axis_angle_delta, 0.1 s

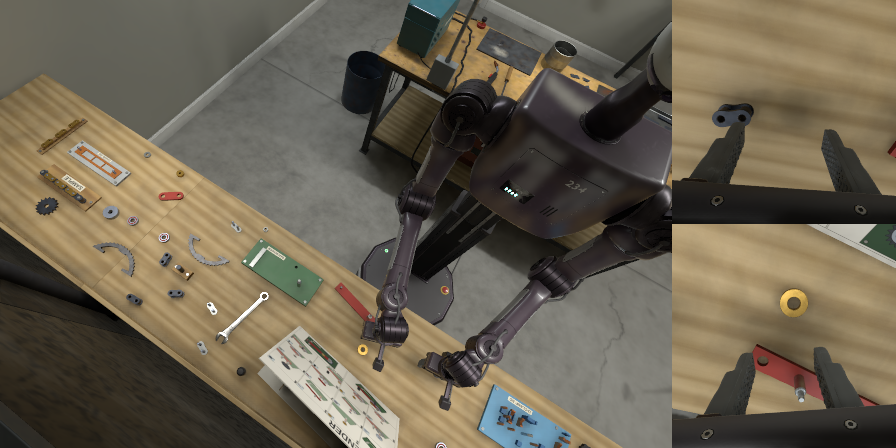R 492 -77 899, -1 0 -100, 38 -93 0, 50. L 468 118 900, -1 0 -100, 13 -99 0, 66. Base. Camera 724 -210 1967, -40 -16 -90, -57 82 11

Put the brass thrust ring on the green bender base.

right position: -0.1 0.1 0.0; rotation: -0.98 -0.19 0.00 0.2
left position: -0.1 0.1 0.0; rotation: -0.92 -0.39 -0.05 0.1
base: 1.4 -1.5 1.6
